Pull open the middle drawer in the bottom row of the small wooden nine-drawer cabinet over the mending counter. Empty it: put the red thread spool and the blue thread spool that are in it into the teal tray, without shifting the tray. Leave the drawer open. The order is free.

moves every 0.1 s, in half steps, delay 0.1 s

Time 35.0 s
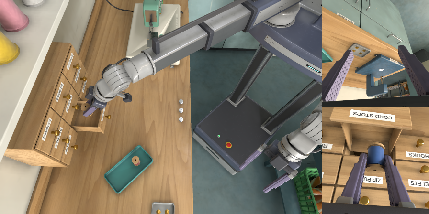C562 R432663331438579502498500400030e492614344 L572668272463587467567500426080e614614310

R553500400500488498500
R553500398500488498500
R553500400500488498500
R555500401498486498500
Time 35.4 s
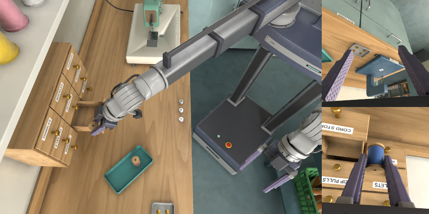C562 R442664312439579497506501400030e499614330 L572668272463587467567500425080e614614310

R553500400498486498500
R546500414500488498500
R537500432500492498500
R529500449500494498500
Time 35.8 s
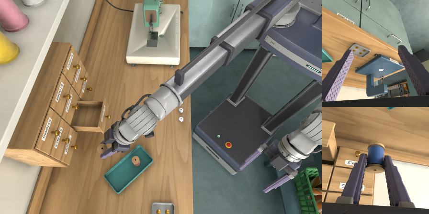C562 R452664293441580492514500401030e507614316 L572668272463587467567500425080e614614310

R522498461
R513498479500496500500
hold
hold
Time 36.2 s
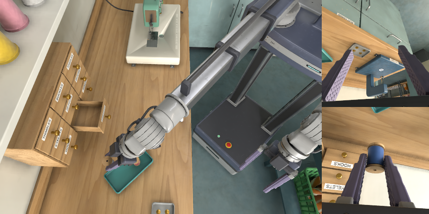C562 R457664285442581490517500402030e510614309 L572668272463587467567500425080e614614310

R500498502
hold
hold
hold
R500498502
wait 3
R500500502 L502500502
R500508502e500510500 L502508502e502510502
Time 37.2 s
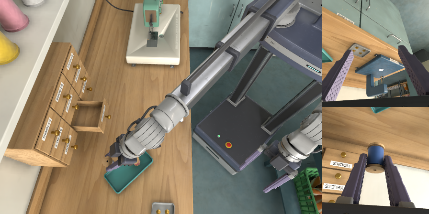C562 R456664285442581490518500402030e510614310 L572668272463587467567500425080e614614310

R500518500e500522500 L500518502e500522500
R500530500e500534498 L500530500e500534500
R502542500e498540498 L500542500e498540498
R502552502e496548500 L502552500e498548496
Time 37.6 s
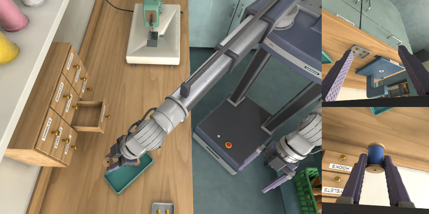C562 R456668285442581490518500402030e510617310 L572672272463587467567500425080e614617310

R502560502e492550498 L500560502e494550494
R500558500e492548498 L500560502e494548496
R500554500e496548498 L500554502e498548498
R502556500e498548498 L502556500e500548498
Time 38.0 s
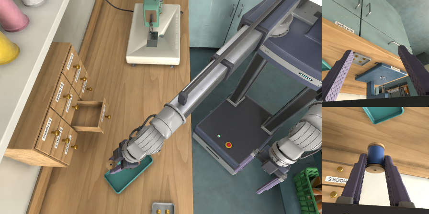C562 R456680285443582490518500402030e509630310 L572683272464588468567500425080e613630309

R502554502e498548500 L502554500e500548498
R502552500e500548500 L502554500e500548498
R500552500e500548500 L500554502e500548500
R500556500e498548498 L500556502e498548498
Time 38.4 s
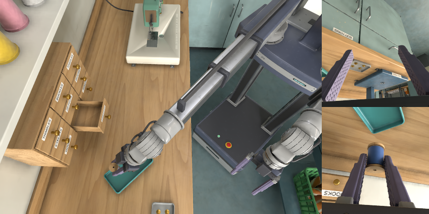C562 R456688285443582490518500402030e509637310 L572692272464588468567500425080e613637309

R500554502e498548500 L500556500e498548500
R500556502e498548500 L500556500e498548498
R502552502e500548500 L502554500e500548500
R502554500e498548500 L502556502e500548500
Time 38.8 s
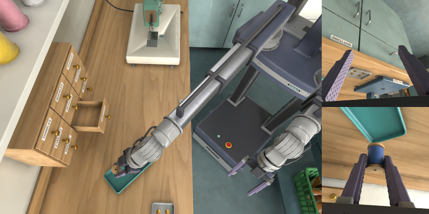C562 R456699285443582490518500402030e509647310 L572702272464588468567500425080e613647309

R502552500e500548500 L502554502e500548500
R500554500e498548498 L500554500e500548500
R500554502e498548500 L500554500e500548500
R500550502e502548500 L500550500e502548500
